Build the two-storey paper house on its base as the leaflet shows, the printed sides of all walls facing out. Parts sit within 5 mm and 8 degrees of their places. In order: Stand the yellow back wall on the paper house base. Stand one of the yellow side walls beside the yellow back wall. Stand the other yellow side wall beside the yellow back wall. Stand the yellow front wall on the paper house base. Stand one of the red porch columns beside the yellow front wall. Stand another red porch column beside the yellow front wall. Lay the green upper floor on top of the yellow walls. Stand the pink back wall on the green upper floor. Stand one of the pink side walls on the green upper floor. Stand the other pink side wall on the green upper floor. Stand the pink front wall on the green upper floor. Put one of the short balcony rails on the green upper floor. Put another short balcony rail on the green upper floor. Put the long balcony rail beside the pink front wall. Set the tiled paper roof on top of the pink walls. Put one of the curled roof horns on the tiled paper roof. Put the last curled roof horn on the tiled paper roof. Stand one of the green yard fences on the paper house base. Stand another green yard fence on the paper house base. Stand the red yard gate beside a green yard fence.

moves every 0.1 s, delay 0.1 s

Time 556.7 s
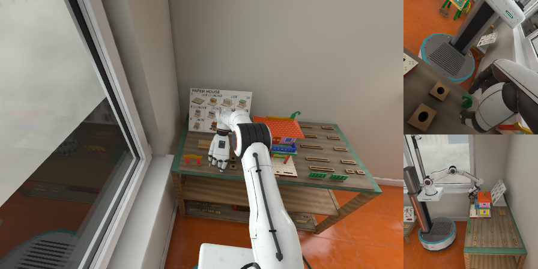C544 R529704400494600507486506401022t521539676i523606679m502559601r486557594l470555584e537589338

Rt500500501i499494499m500503504r500500501
Rt500499500i499492499
Rt499500500i499494499
Rt500504500
Rt500503500
Rt500504500i498496500
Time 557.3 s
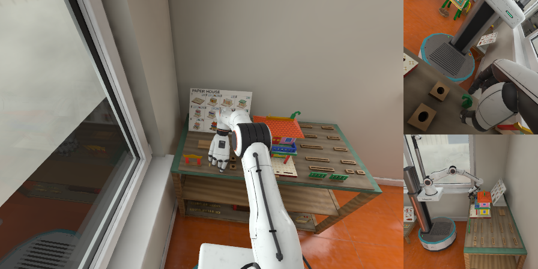C544 R529704400494600507486506401019t521541677i524606678m502559602r486557594l470555584e537589338

Rt500503500
Rt500503500
Rt500503500i499494499
Rt500503500i499499499
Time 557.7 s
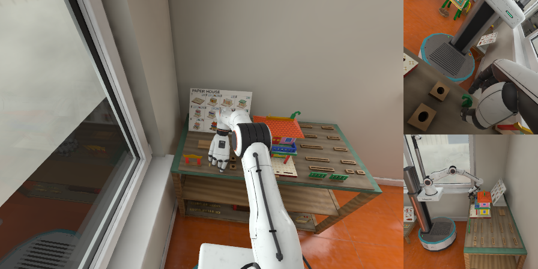C544 R529704400494600507486506401016t522545677i523607679m502559602r486557594l470555584e537589338

Rt500503500
Rt500503500i499501500r500500499
Rt499503500i498501500r500500499
Rt499503500i498501500
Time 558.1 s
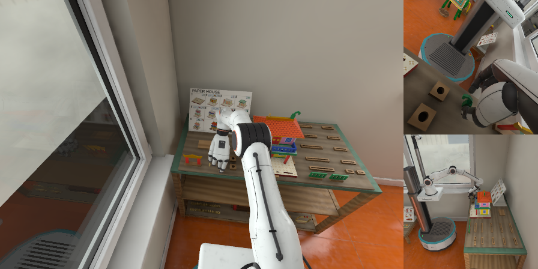C544 R529704400494600507486506401014t522549677i524609678m502560603r486557594l470555584e537589338

Rt500503500i498501500
Rt500503500
Rt501502499i499497500r500500499
Rt501505498i499492499m500501498r500501496l500501497
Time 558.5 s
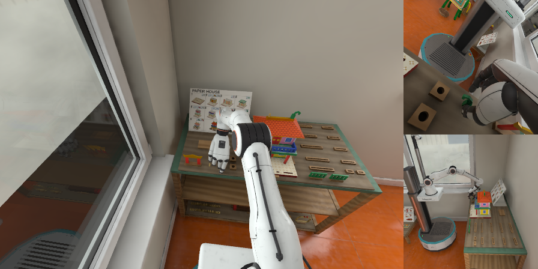C544 R529704400494600507486506401014t521551677i524612678m502560604r486557594l470555584e537589338

Rt501509496i499488498m500500495r500500496l501500496
Rt501509497m500499495r500500496l501501496
Rt501509497i499492499m500500495r500500496l501501496
Rt501509498m500500495r500500496l501501497
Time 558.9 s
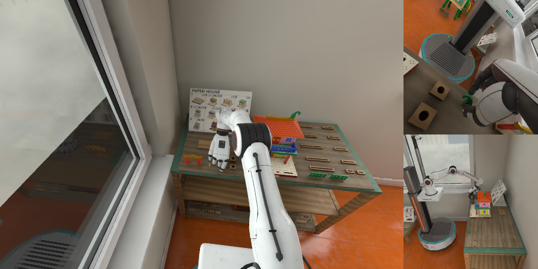C544 R529704400494600507486506401006t522553676i523602677m503560598r486557589l470556580e537589338

Rm500500496r500501496l500501497
Rt501510498i500497500m500501496r500501496l500501497
Rt501511497i500497500r500501496l500501497
Rt501511497i500497500m500502498r500501496l500501497
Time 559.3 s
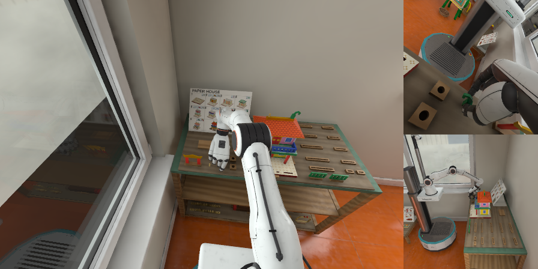C544 R529704400494600507486506401004t522554676i523598677m503560592r486558584l470558576e537589338

Rt501511497m500502498l500501497
Rr500502498
R500499497m499502499r500502498
Rm499502499
Rr500501499
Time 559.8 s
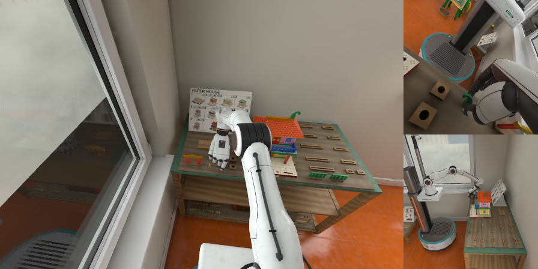C544 R529704401494600507486506401003t522555676i523596677m503563589r486560580l469559572e537589338

hold
hold
Rl500501500
hold
hold
Rl500499500
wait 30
R501499499500500500500
hold
Rt501512497i500497500
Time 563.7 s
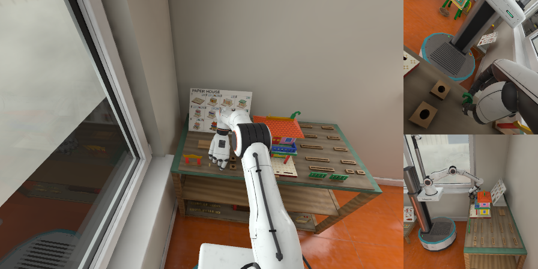C544 R529704401494600507486507401002t522556676i523596677m503564589r486561579l468559572e537590338

R500499497
Rm499500500
Rt500504498i499500500m499499502r500499502l501499502
Rt500487500i499505500m499498508r500499505l502497504
Rt500479500i498509501m499498513r500499508l501497510
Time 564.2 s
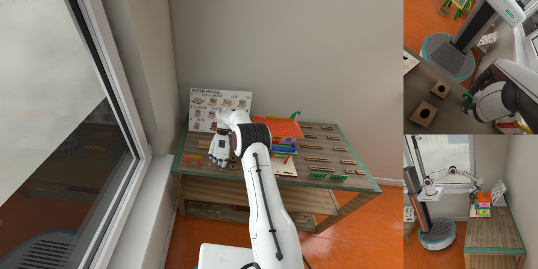C544 R529704401494600508486507401001t522557676i523595677m502563589r486561580l468559572e537590338

Rt500475501m499499512r501497511l501498510
Rt500482500
Ri499499500m500500504r500498504
Rm500501503r500500502l501500501
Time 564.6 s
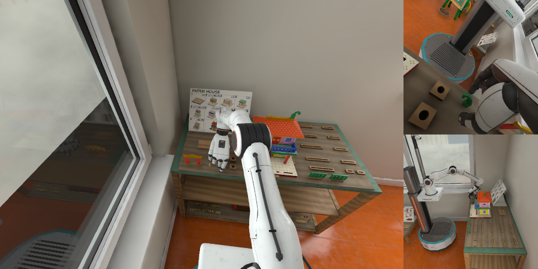C544 R529704401494600507486506401031t522531677i523607678m502560601r486557592l469555584e537590338

Rt500499500i498497500m500501502
Rm500501502r500501501
hold
Rr499500501
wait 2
R501492498
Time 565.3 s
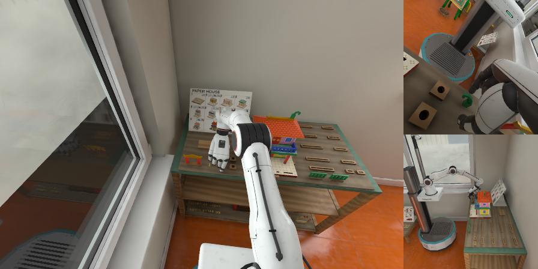C544 R529704401494600507486506401034t522528676i523609678m502559602r485557594l470555585e537590338

R501483497
R500477498
R500478498
R501479499
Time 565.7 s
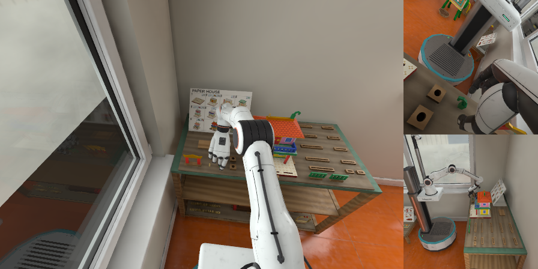C544 R529697400494600508486507401034t522528676i523609678m502559602r485557594l470555585e537585337

R501480499r501500500
R500487499
hold
Rm500501502
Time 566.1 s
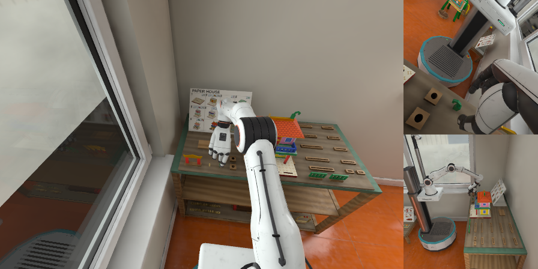C544 R529690400494600508486507401034t522528676i523609678m502559602r486557594l470555585e537581335

hold
Rt500501500i499498499m501503503
R501503499t500507500i499492499
R501508499t500510500i499488500m501503503
R501515499500500501500t500504500i499489500
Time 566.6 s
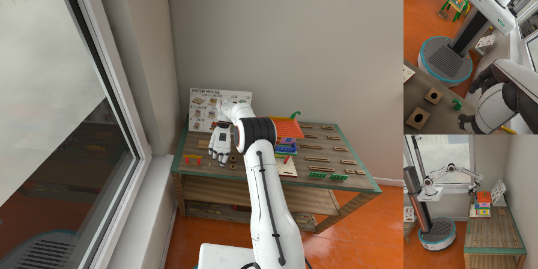C544 R529691400494600507486506401033t522530676i522609678m503560603r486557594l470555585e537582335

R501519499t500503500i499488500
R501521499t500498500i499495499
R500518499t500503500i499494499m500503502r500501499l500500499
R500513499t500502500m500503504r500501500l501500500
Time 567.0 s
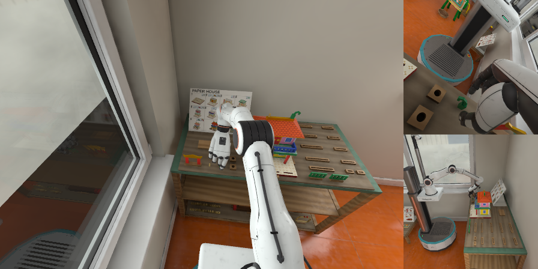C544 R529699400494600507486506401026t522536676i523607679m503559602r486557594l470555585e538587337

R501508499t500503500i499488500r500500501l500500501
R501504499
Rt500499500i499495499l500501500
Rt500504499i499493498m500503502r500500499l500500498
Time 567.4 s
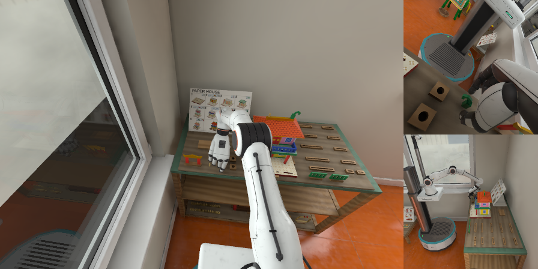C544 R529704400494600507486506401023t522538676i523606679m503559602r486557594l470555585e538589338

Rt499500500i499493499m500503504r499500500l500500499
Ri499489500
Rt500499500i499497500m500502503r500500499
Rt501506499i500492499m500503499r500501496l501500497
Rt500502500i499494499m500503504r501500500l501500501
Rt500501501r500500502
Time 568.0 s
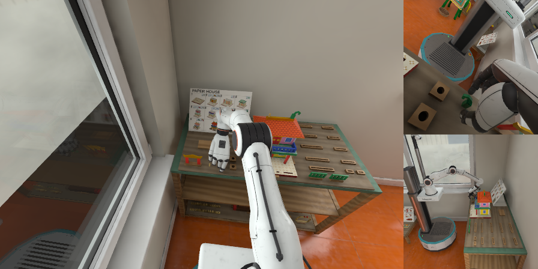C544 R529704400494600507486506401019t522542676i524604678m503560600r486557591l470556583e538589338

Rt499500501i498496500r500500502
Rt500502501
Rt500504500
Rt500504500m499503503
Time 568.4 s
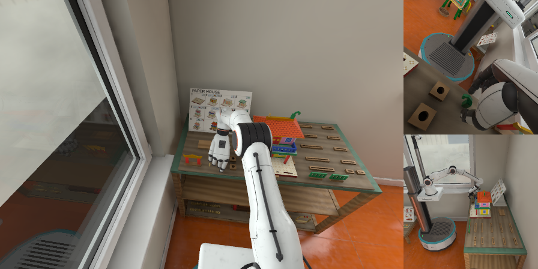C544 R529704400494600507486506401019t521543677i523606679m503559603r486557594l470556585e538589338

Rt500505499i499499499
Rt500504500
Rt500503500i499500500
Rt500502500i498501500
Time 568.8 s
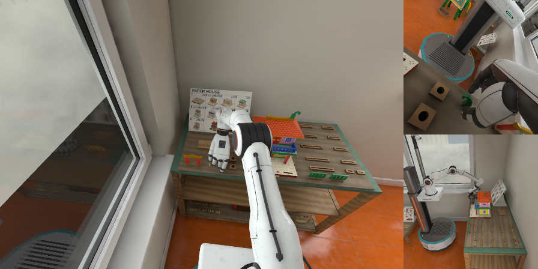C544 R529704400494600507486506401014t522548677i524608678m502560603r486557594l470556585e538589338

Rt500503500i498501500
hold
Rt499503500i498501500
Rt499503500
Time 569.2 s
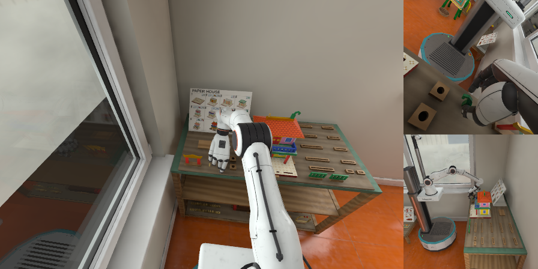C544 R529704400494600507486506401014t522551677i524611679m502561604r486557594l470556585e538589338

Rt500500499i498498499
Rt501503498i499493499m500501499r500500498l500500498
Rt501508497i499489499m500500496r500500496l501500496
Rt501509497i499489499m500499495r500500496
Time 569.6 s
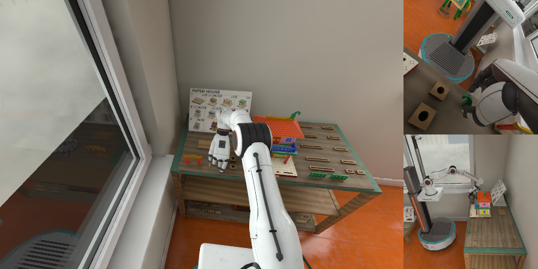C544 R529704400493600507486506401012t522552676i524610678m502561603r486557593l470556584e538589338

Rm500499495r500500496l501501496
Rt500509498i499494499m500500495r500500496l501501496
Rm500500495r500501496
Rt500510498i499496500m500500496r500501496l500501497
